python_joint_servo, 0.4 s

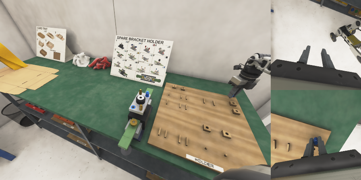R joints 74 78 -87 40 -83 80 -27, 341 -702 847, 0 0 -100, -21 -98 0, 14. L joints 131 100 -113 120 -87 108 -16, 291 435 979, -1 0 -100, -62 -79 0, 36. Torso joints 372. Base. Head -20 40. Camera 120 -29 1255, 72 -26 -65, -34 -94 0
right.servo_j([1.296, 1.353, -1.512, 0.694, -1.449, 1.389, -0.463])
right.gripper.move(0.014)
left.servo_j([2.281, 1.742, -1.980, 2.090, -1.519, 1.887, -0.284])
left.gripper.move(0.036)
torso.move(0.372)
base.move(0.000, 0.000, 0.000)
head.move(-0.350, 0.701)

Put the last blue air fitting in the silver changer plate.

right.servo_j([1.350, 1.370, -1.495, 0.720, -1.495, 1.443, -0.448])
right.gripper.move(0.000)
